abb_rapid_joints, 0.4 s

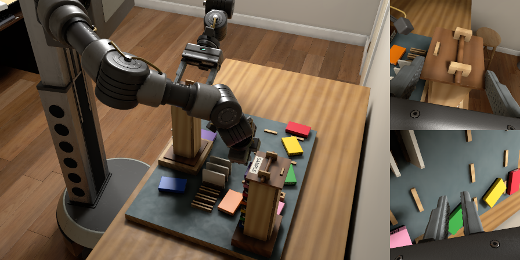R joints 84 48 -107 72 -44 25 130, 623 -340 938, 18 52 -84, 10 84 54, 17. L joints 87 -1 -101 89 -18 8 -98, 438 -251 1089, -17 -87 -47, -98 19 0, 81. Torso joints 816. Base. Camera 653 -1228 1756, -16 75 -64, 98 21 0
T_ROB_R: MoveAbsJ [84.3,47.8,-106.6,72.2,-43.8,25.2,130.5], vmax, fine, tool0;
T_ROB_R: g_MoveTo 17.2;
T_ROB_L: MoveAbsJ [86.7,-0.7,-101.5,89.2,-17.6,8.3,-97.9], vmax, fine, tool0;
T_ROB_L: g_MoveTo 80.9;
Set_torso [815.6];
Set_base [0.0,0.0,0.0];

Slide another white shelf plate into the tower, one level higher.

T_ROB_R: MoveAbsJ [88.8,26.3,-118.3,54.5,-64.7,25.4,136.5], vmax, fine, tool0;
T_ROB_L: MoveAbsJ [86.7,-0.8,-101.4,89.2,-17.6,8.2,-97.9], vmax, fine, tool0;
T_ROB_L: g_MoveTo 71.1;
